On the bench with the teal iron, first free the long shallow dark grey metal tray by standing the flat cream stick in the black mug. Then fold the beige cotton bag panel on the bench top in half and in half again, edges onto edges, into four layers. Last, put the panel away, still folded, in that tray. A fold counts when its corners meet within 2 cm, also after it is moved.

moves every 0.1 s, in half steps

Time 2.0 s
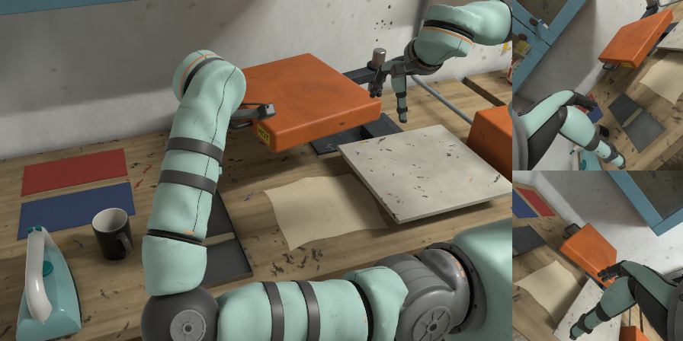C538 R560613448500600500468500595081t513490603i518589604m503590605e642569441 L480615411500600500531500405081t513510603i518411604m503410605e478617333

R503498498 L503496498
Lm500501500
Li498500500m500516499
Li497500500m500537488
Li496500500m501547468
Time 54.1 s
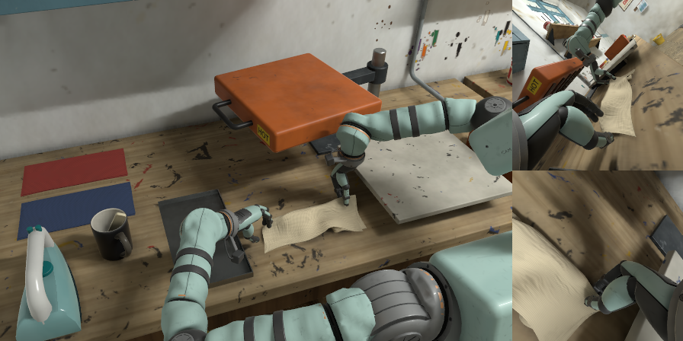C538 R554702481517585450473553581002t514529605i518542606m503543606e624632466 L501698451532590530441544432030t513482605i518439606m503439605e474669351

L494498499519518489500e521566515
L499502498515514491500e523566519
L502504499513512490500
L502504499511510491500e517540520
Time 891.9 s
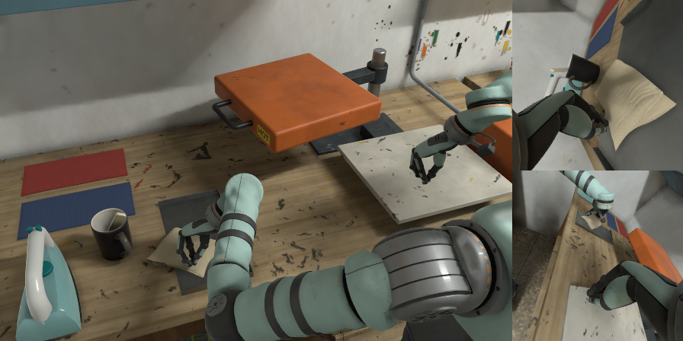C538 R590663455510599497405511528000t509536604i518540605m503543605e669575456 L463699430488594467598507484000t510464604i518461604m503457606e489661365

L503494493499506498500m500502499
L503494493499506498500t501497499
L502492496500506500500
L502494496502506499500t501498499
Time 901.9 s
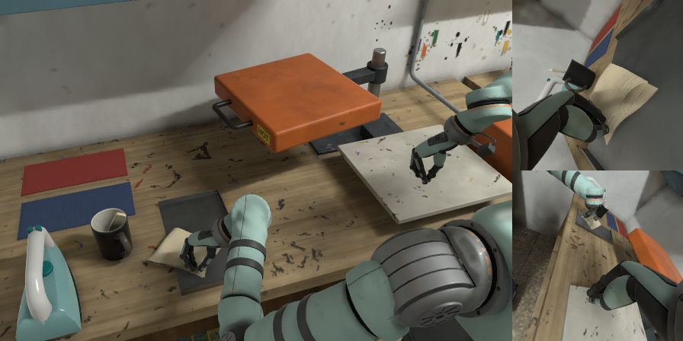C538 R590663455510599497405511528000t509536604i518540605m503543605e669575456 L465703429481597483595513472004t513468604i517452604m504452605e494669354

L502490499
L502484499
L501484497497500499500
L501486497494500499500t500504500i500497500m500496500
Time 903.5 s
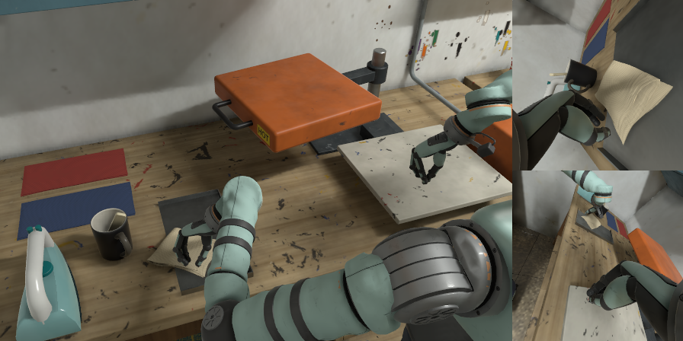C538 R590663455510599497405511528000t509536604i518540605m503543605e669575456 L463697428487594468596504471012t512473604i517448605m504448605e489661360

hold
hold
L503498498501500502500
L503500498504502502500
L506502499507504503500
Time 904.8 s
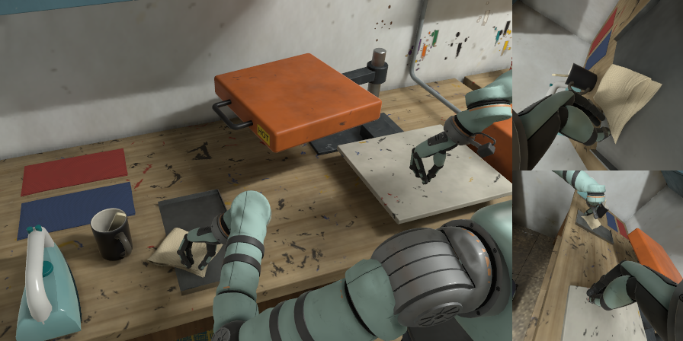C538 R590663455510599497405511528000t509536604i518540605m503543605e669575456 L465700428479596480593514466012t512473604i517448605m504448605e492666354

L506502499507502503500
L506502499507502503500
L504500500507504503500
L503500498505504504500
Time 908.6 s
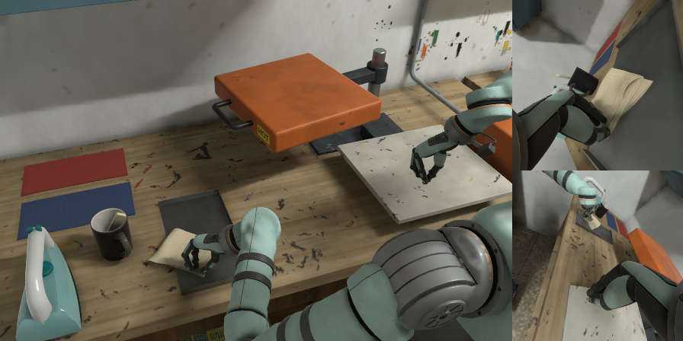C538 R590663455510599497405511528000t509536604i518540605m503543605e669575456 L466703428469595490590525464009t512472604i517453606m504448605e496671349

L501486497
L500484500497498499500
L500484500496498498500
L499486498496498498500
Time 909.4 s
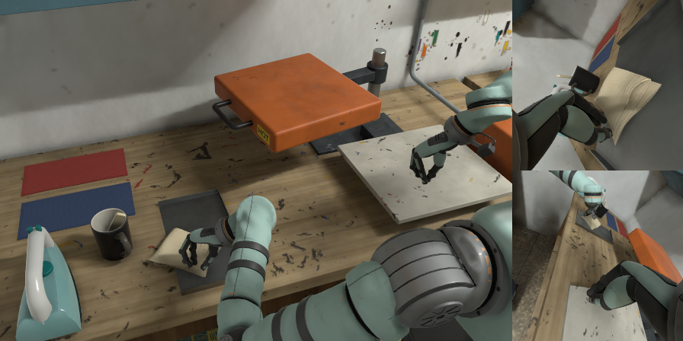C538 R590663455510599497405511528000t509536604i518540605m503543605e669575456 L465700428475595483592518466012t514475605i517454606m504448605e493668352

L497492499493498497500
L499492498494498494500
L499494498494496494500
L500494500495496496500
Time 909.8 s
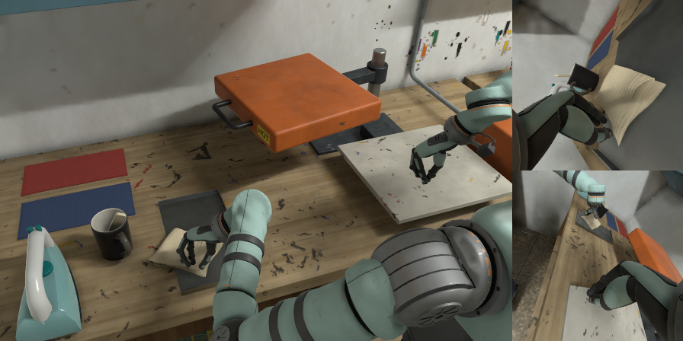C538 R590663455510599497405511528000t509536604i518540605m503543605e669575456 L464699428478595478594514467012t514475605i517454606m504448605e491666355

L500494500495496496500
L497494499494498494500
L497492499494498494500
L499492498493496497500
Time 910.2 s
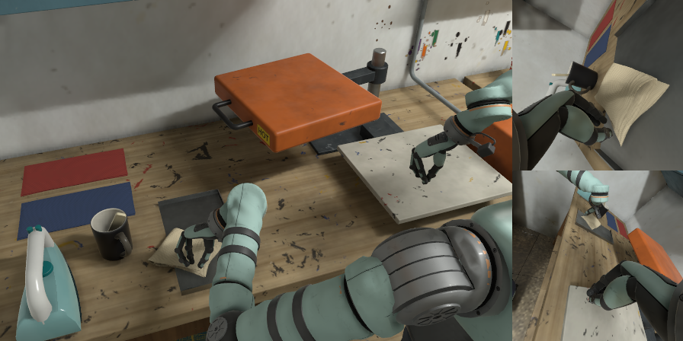C538 R590663455510599497405511528000t509536604i518540605m503543605e669575456 L464698428483595473595508469012t514475605i517454606m504448605e490664357

L500494500493496497500
L498494501495498496500
L499494498495498496500
L502494499496498498500
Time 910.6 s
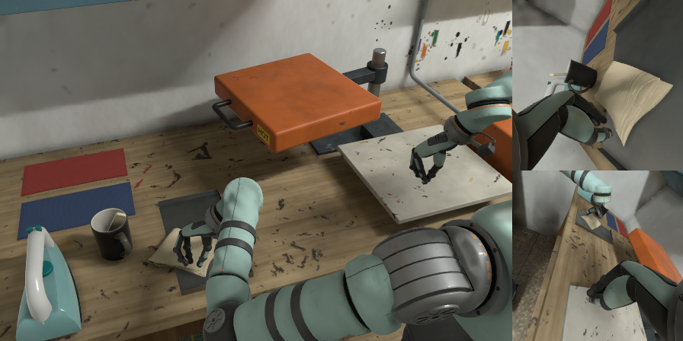C538 R590663455510599497405511528000t509536604i518540605m503543605e669575456 L463698428486594469596505471012t514475605i517454606m504448605e489662360

hold
hold
L501496497i500497500
hold
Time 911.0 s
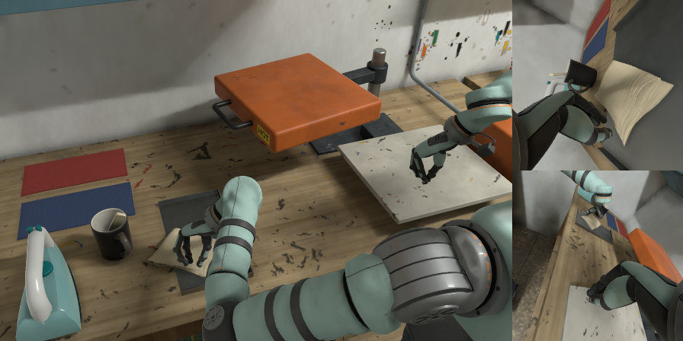C538 R590663455510599497405511528000t509536604i518540605m503543605e669575456 L463698428487594468596504471012t514475605i517453606m504448605e489662360

L502496499
Li500497500
Li500497500
hold
Li500497500
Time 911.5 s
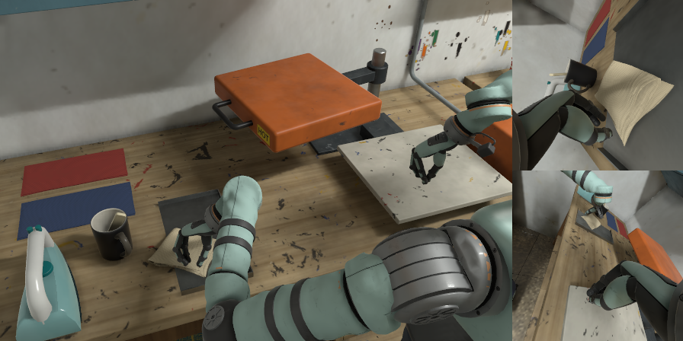C538 R590663455510599497405511528000t509536604i518540605m503543605e669575456 L463698428487594468596504471014t514476605i517449606m504448605e489662360

Li500497500
hold
Li500499500
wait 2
L503498498504502502500
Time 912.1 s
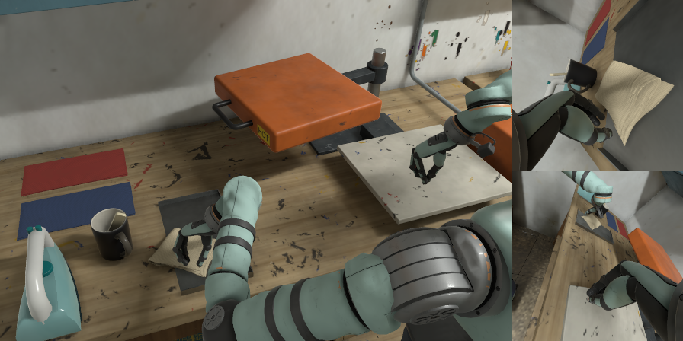C538 R590663455510599497405511528000t509536604i518540605m503543605e669575456 L463698428487594468596504471016t514476605i517446606m504448605e489662360

L506500499507502503500
L506500499506502506500
L506500499506504506500
L508500498508504505500
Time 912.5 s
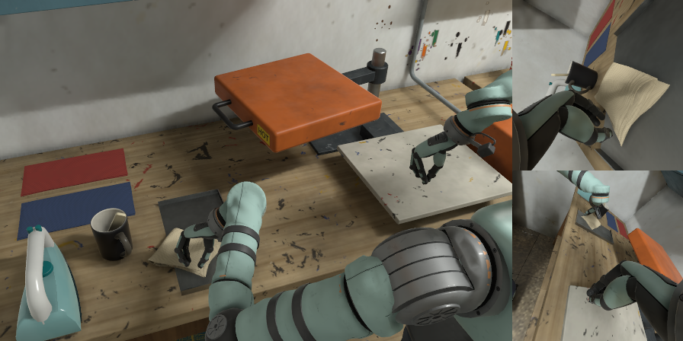C538 R590663455510599497405511528000t509536604i518540605m503543605e669575456 L464698428482595473595509469016t514476605i517446606m504448605e490664358

L506500499508504505500
L505500497506504506500
L505500497506502506500
L506502499506502506500
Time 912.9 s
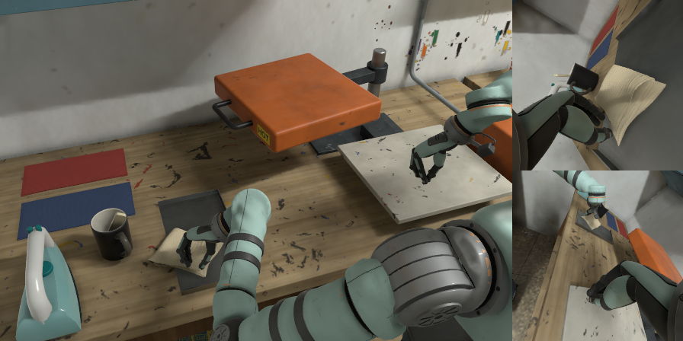C538 R590663455510599497405511528000t509536604i518540605m503543605e669575456 L464699428478595478594514468016t514476605i517446606m504448605e492666355

L506502499505504504500
L506500499505504504500
L505500497508502505500
L505500497508504505500
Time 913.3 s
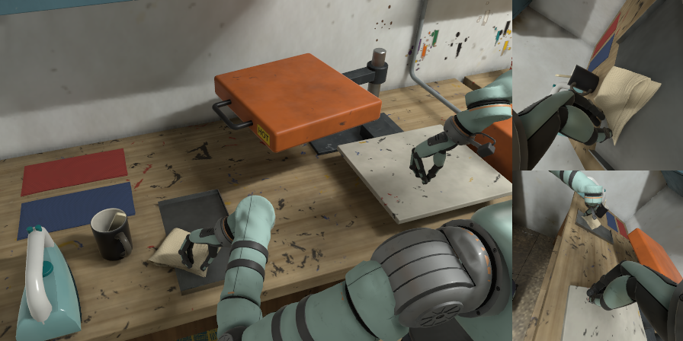C538 R590663455510599497405511528000t509536604i518540605m503543605e669575456 L465700428474595484592519466016t514476605i517446606m504448605e493668352

L506500499506504506500
L506502499506502506500
L506502499506502506500
L505502497505504504500
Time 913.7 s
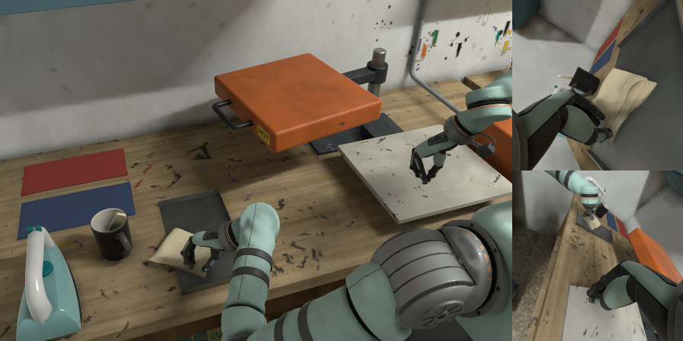C538 R590663455510599497405511528000t509536604i518540605m503543605e669575456 L466701428470595488590524465016t514476605i517446606m504448605e495670350

L503502498
L502502499501500502500
L502504499
L502504499
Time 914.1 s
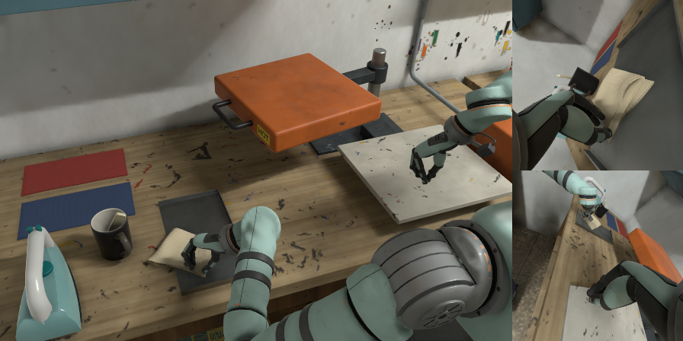C538 R590663455510599497405511528000t509536604i518540605m503543605e669575456 L466702428469595489590525464015t514475605i517446606m504448605e496671349

L502504499
hold
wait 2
Li501506498
hold
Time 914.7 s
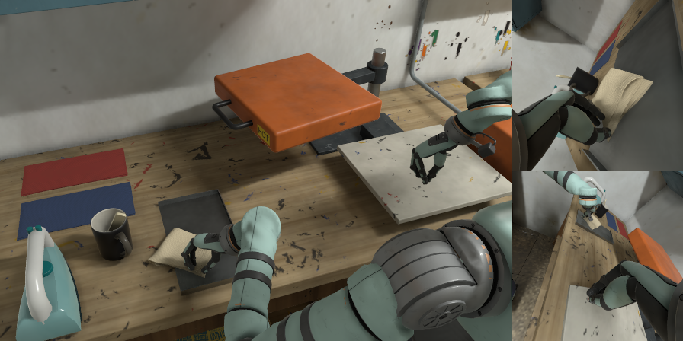C538 R590663455510599497405511528000t509536604i518540605m503543605e669575456 L466703428469595489590525464014t513474605i517447606m504448605e496671349

Li500505499
Li500503499
Li500503499
Li500504499
hold
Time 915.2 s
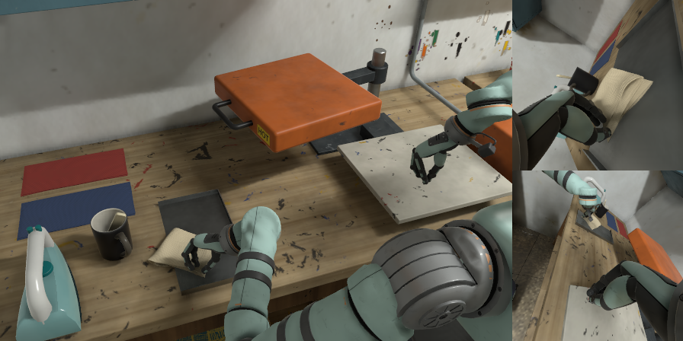C538 R590663455510599497405511528000t509536604i518540605m503543605e669575456 L466703428469595489590525464010t513474605i518454603m504448605e496671349

Li499503499
Li499504499
hold
Li500503499
hold
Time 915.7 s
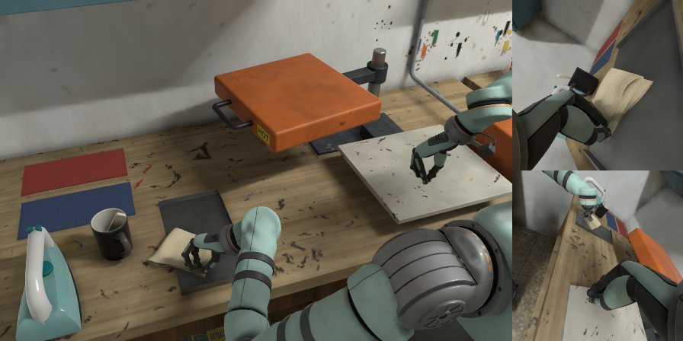C538 R590663455510599497405511528000t509536604i518540605m503543605e669575456 L466703428469595489590525464007t513474605i517460602m504448605e496671349

Li500494502
Li500495502
Li500495502
Li500495501
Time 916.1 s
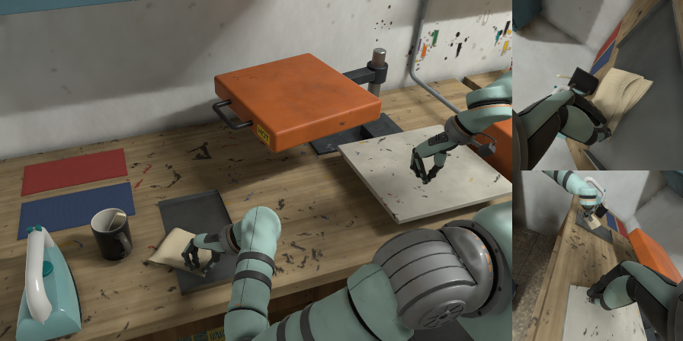C538 R590663455510599497405511528000t509536604i518540605m503543605e669575456 L466703428469595489590525464010t513474605i517455604m504448605e496671349

hold
Li500496501
Li500496501
hold
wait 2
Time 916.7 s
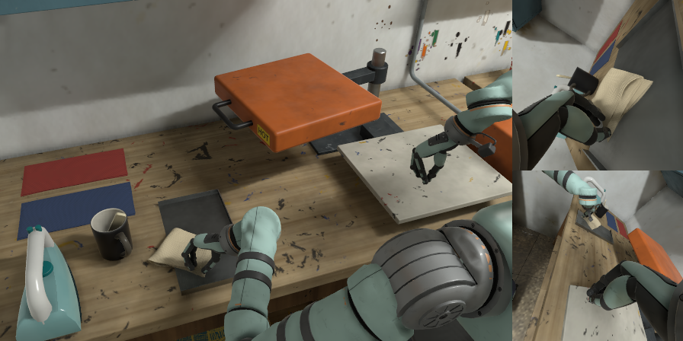C538 R590663455510599497405511528000t509536604i518540605m503543605e669575456 L466703428469595489590525464013t513474605i517448605m504448605e496671349

L501502497499500498500
L501502497500500496500
L499502498499500494500
L499502498497500495500
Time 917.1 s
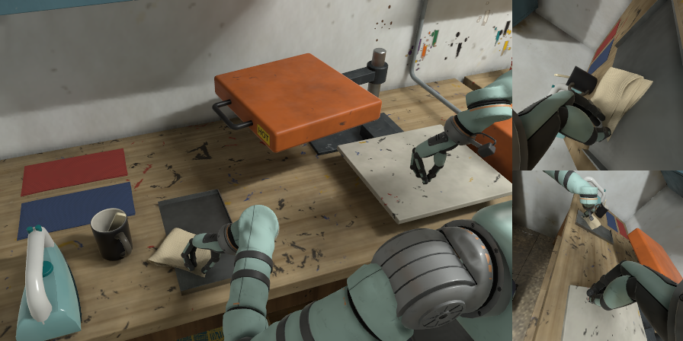C538 R590663455510599497405511528000t509536604i518540605m503543605e669575456 L466703428473595488591522464012t513473604i517448605m504448605e496671349

L499502498497500495500
L499502498499500494500
L501502497499500494500
L501502497498500497500
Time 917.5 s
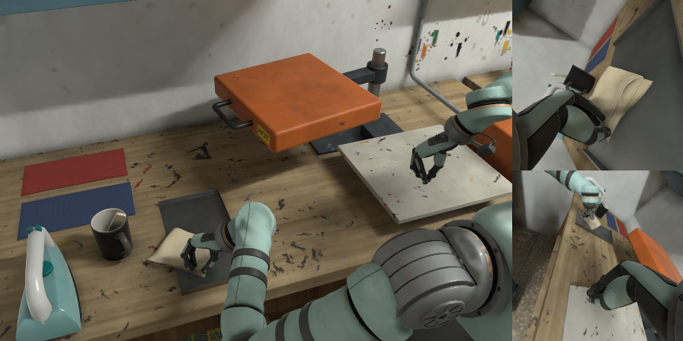C538 R590663455510599497405511528000t509536604i518540605m503543605e669575456 L466703428476596487591518464012t513473604i517448605m504448605e495670350

hold
L501502497499500498500
hold
hold
Li501503500
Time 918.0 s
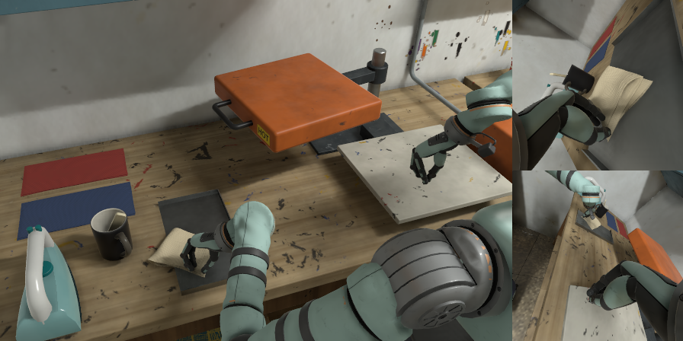C538 R590663455510599497405511528000t509536604i518540605m503543605e669575456 L466703428477596487592517463012t513473604i517448605m504448605e495670350

hold
hold
Li500503500
hold
hold
Li500503500
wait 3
Li499503499
hold
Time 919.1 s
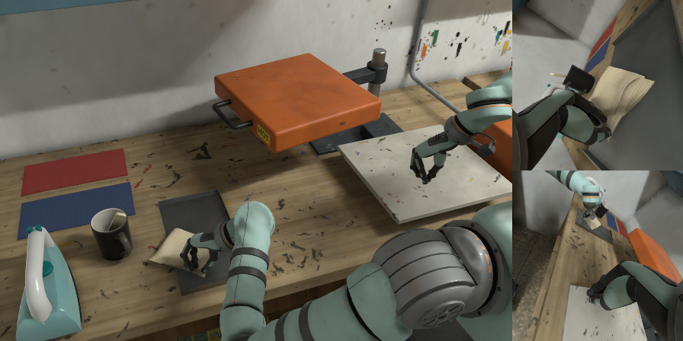C538 R590663455510599497405511528000t509536604i518540605m503543605e669575456 L466703428477596487592517463011t513474605i518452606m504448605e495670350

hold
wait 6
L503502498501500502500
L503502498500500504500
L502502496501500506500
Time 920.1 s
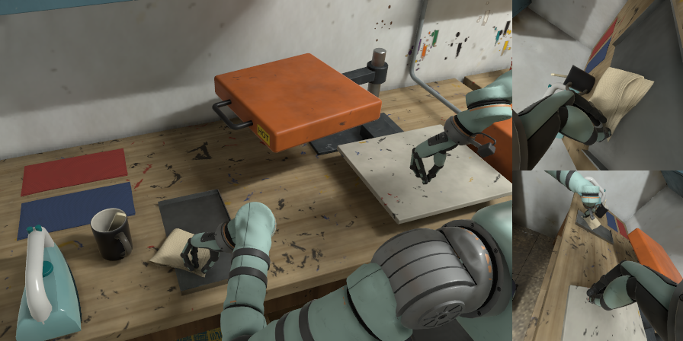C538 R590663455510599497405511528000t509536604i518540605m503543605e669575456 L466703428476596487591518463010t513474605i517453606m504448605e495670350

L502500496503500505500
L502500496503500505500
L502500499501500506500
L503500498501500506500
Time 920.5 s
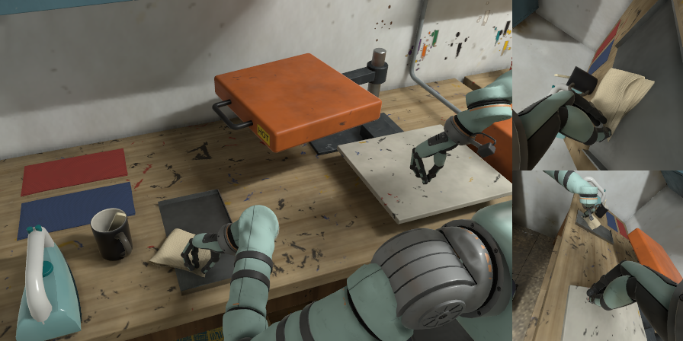C538 R590663455510599497405511528000t509536604i518540605m503543605e669575456 L466703428471595489590523464010t513474605i517454605m504448605e496671349

L502500496501500506500i500501499
L501500497501500506500
L502500499503500505500i500501499
L503500498503500505500i500502499
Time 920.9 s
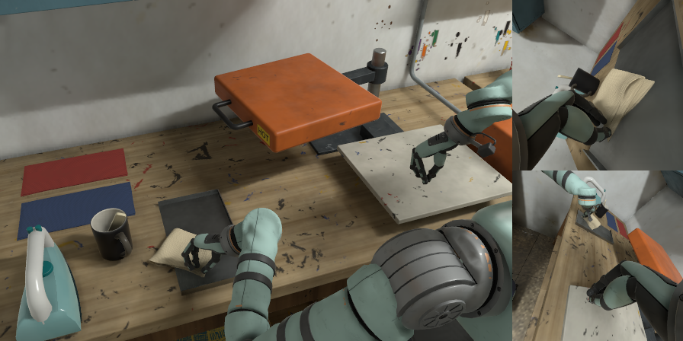C538 R590663455510599497405511528000t509536604i518540605m503543605e669575456 L466702428468594490589527464009t513474605i517456604m504448605e496671349

L503496498501500506500
L502490499i500502499
L501484497
L501484497498498497500
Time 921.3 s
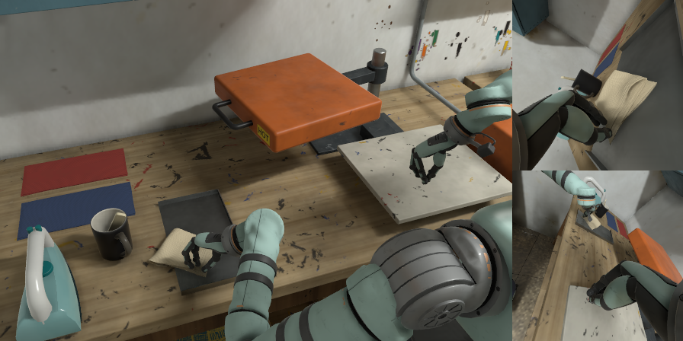C538 R590663455510599496405511528000t509536604i518540605m503543605e669575456 L466701428465593491589530464010t514475605i517458603m504448605e496671348

L499488498494496494500
L498490501494496494500
L498492501493496493500
L497494499491496494500
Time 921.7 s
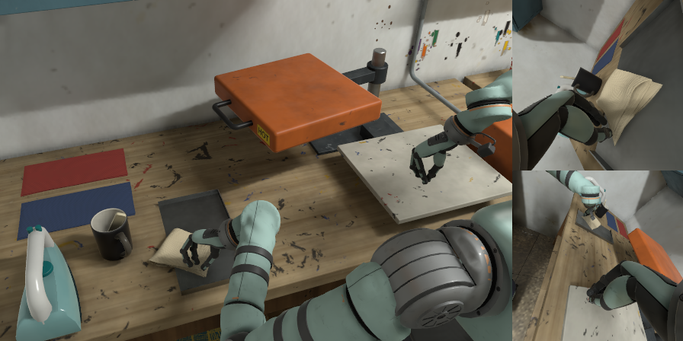C538 R590663455510599497405511528000t509536604i518540605m503543605e669575456 L466700428469594487591525466010t514475605i517458603m504448605e494669351

L497494499494496494500
L497494499493496493500
L497492499493496493500
L497492499494498494500
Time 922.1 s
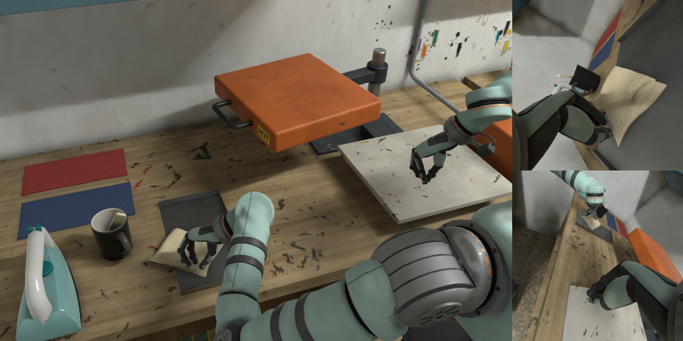C538 R590663455510599497405511528000t509536604i518540605m503543605e669575456 L465699428476595480593517468010t514475605i517458603m504448605e492667354

L500492500492498495500
L500494500491496494500
L497494499493496493500
L497492499494496494500
